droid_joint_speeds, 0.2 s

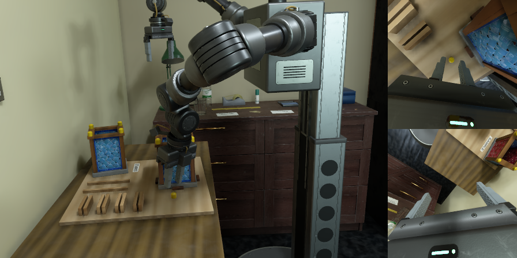R joints 135 27 -116 113 -71 35 -142, 466 -203 396, 0 0 -100, 71 71 0, 110. L joints 87 52 -118 120 -48 -20 -80, 437 285 67, 17 -20 -96, -76 -65 0, 32. Torso joints 790. Base. Camera 414 1244 488, -5 -96 -27, -100 6 -5

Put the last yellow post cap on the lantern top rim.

[0.00, 0.00, 0.00, 0.00, 0.00, 0.00, 0.00, 0.00, -0.09, -0.01, 0.00, -0.06, 0.09, -0.06, -0.08, 0.71, 0.000, 0.000, 0.000, 0.00]
